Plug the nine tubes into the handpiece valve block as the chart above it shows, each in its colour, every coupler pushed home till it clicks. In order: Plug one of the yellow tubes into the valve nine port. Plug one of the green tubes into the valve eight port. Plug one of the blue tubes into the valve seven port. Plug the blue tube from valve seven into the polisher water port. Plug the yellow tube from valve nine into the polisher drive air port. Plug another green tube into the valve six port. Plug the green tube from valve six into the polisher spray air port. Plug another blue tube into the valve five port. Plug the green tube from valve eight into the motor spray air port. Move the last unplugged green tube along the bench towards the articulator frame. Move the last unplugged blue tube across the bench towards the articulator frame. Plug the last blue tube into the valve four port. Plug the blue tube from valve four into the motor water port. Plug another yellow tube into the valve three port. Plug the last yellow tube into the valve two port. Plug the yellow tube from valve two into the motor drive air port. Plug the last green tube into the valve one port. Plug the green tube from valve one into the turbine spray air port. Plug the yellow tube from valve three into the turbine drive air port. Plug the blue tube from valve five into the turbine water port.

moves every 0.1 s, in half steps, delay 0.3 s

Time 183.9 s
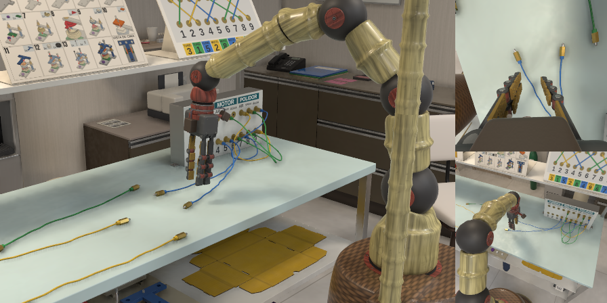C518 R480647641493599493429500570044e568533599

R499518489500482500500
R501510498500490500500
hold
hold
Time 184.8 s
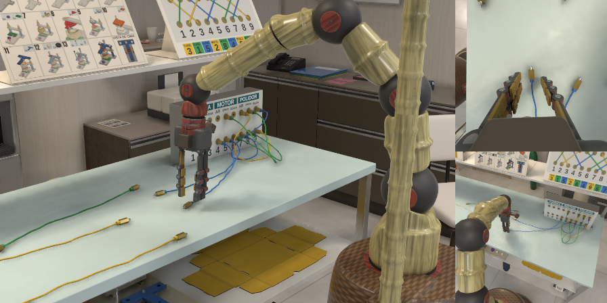C518 R478653632495600492413500550044e565534598

R503508503
R503514505498500499500
R503518505
R503518503
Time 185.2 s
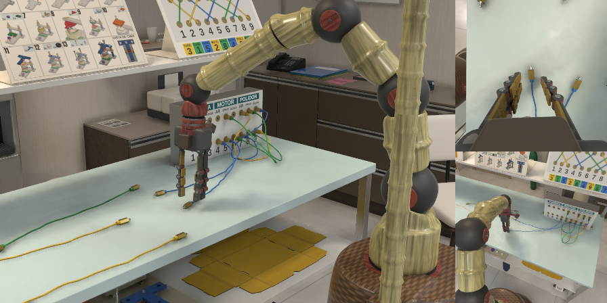C518 R478653632495600492413500550044e565534598

R504516501
R504512501
R502508501
hold
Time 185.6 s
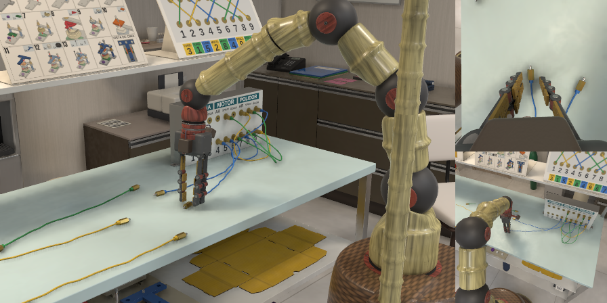C518 R478657633496600491413501550034e563535599

R502506499500500500476
hold
hold
hold
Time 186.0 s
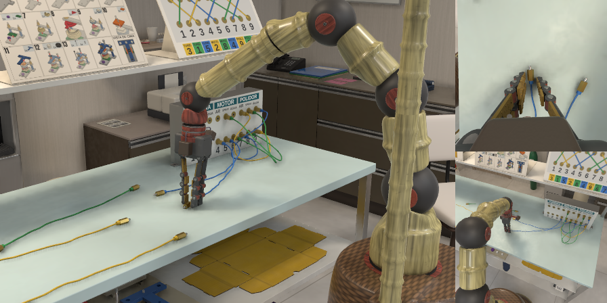C518 R478658633496600491414501550024e562536600

hold
hold
hold
hold
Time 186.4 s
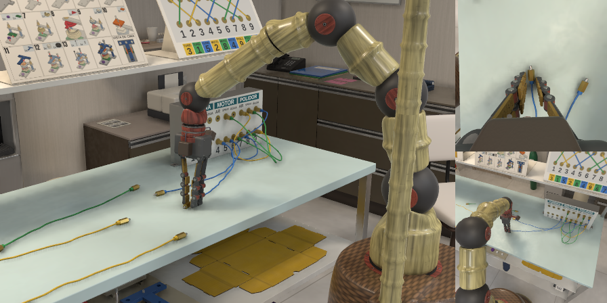C518 R478658632497600491414501550019e562536600

hold
hold
hold
hold
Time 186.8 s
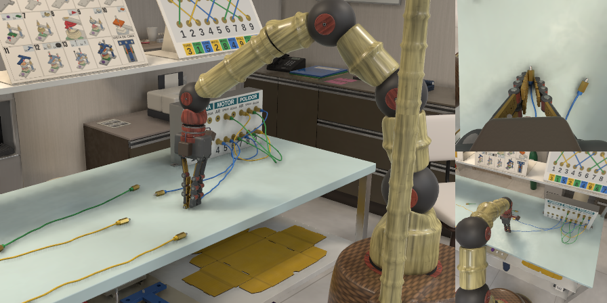C518 R478658632496600492414501550013e562536600

R504494501
R505484504
R511470511499504502500
R516460525499510502500
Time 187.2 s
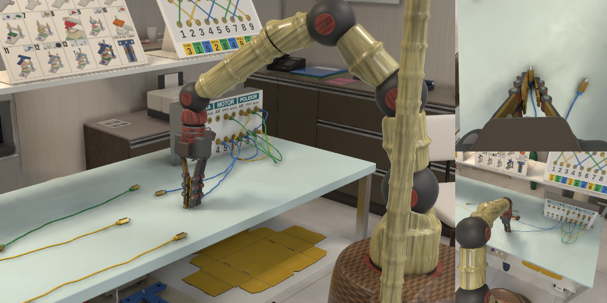C518 R478658632496600491414501550013e562536600

R524458546499520502500
R529460566498530501500
R535464583498536499500
R539466590500538500500
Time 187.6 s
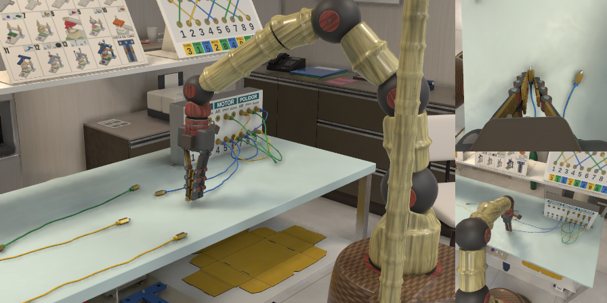C518 R480653636494599491416500554013e565534599

R541470590500540500500
R541466590499540502500
R539462590499540502500
R539458590500540500500
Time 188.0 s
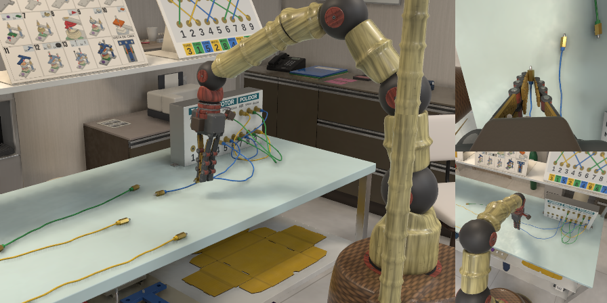C518 R487647653491599492433500574013e570533604

R540458586500542500500
R538454586501542502500
R538452586501540502500
R538450586500540500500
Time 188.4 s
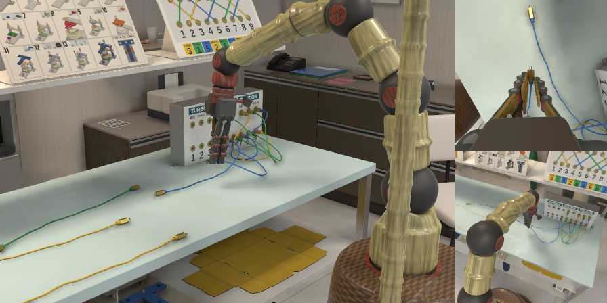C518 R495638674488599494460501592013e575532610

R536452585500540500500
R536454585501542502500
R538456586501540502500
R540462586501540502500
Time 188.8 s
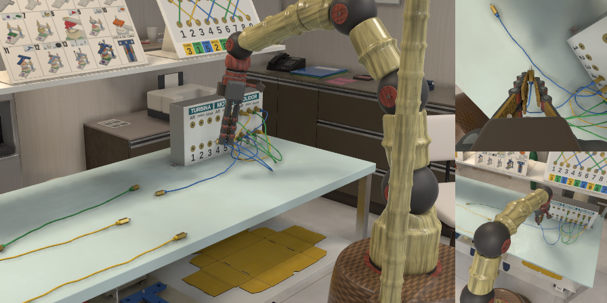C518 R502630689486599497485501599013e577532614

R540472588502540501500
R539482592502542501500
R540488594501542502500
R541494592501540502500
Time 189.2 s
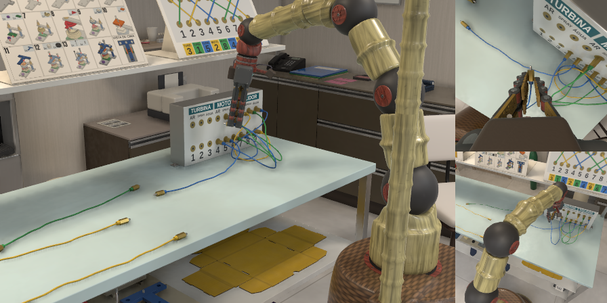C518 R510622707484599501514501599013e579533620

R537498589503540503500
R528504585504540501500
R512516574502538501500
R495526561502534501500
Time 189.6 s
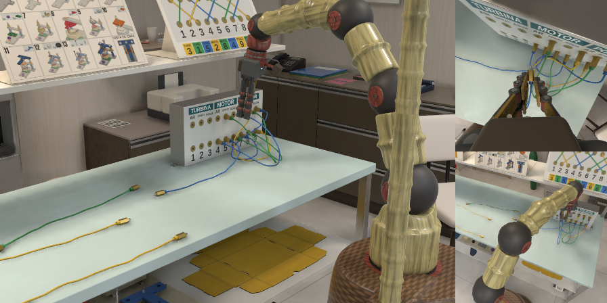C518 R519620729484598507545501589013e579538632

R481528545504524501500
R475522528504514501500
R479510515502508501500
R488502507
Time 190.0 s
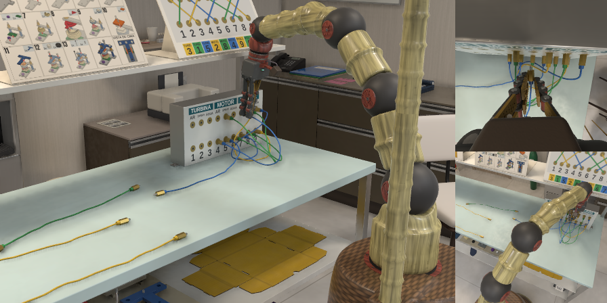C518 R520625742486598510564501577013e577544640

R496498501
hold
hold
hold
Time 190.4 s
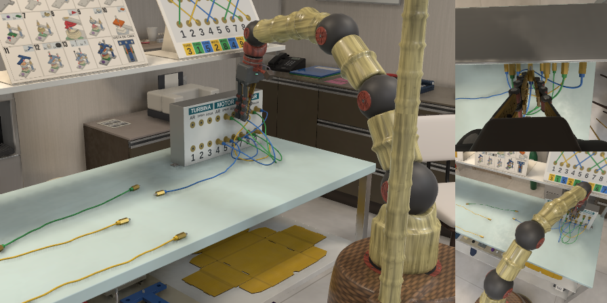C518 R516628746486598512568501574013e574548644

hold
hold
R499496496
hold
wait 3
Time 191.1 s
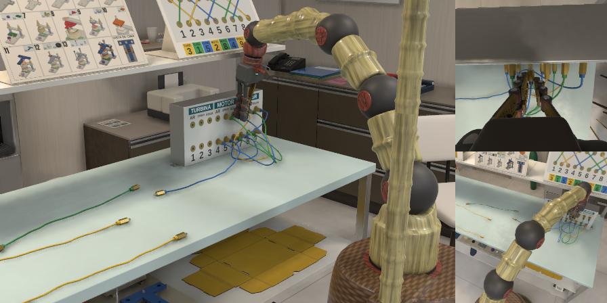C518 R516628746486598512567501574013e574548644

R496496499
R494496500
R491496504
R491494504502500499500
R493486504
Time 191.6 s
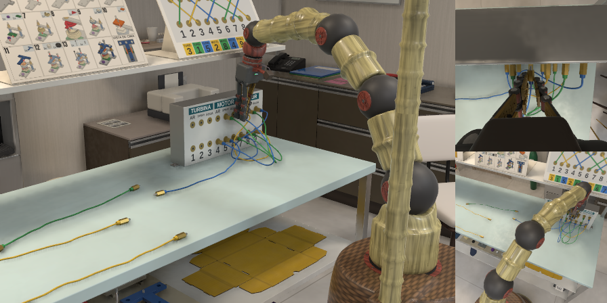C518 R515628746486598512567501574013e574549645

R493480504502500501500
R492480506
R490482507
R490486507
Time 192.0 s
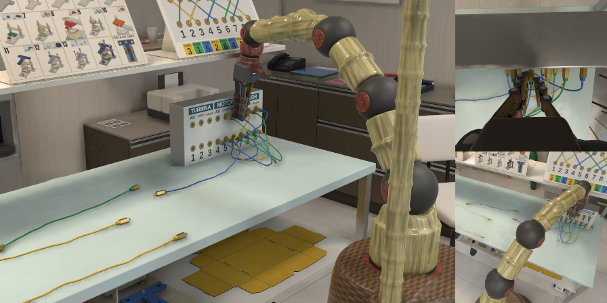C518 R514627746488599511567500574013e572550646

R489488509
R489490509
R492492506
R493494504
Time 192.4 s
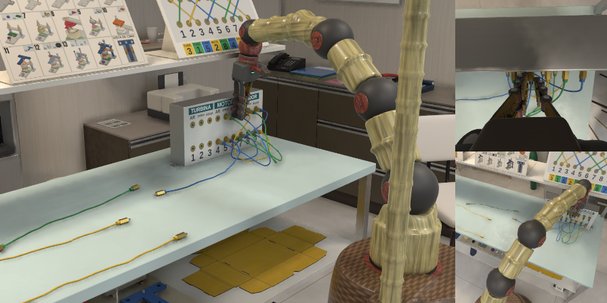C518 R513627747488599511567500574013e571552647

R492494506
R490494507
R489494509
R487492511
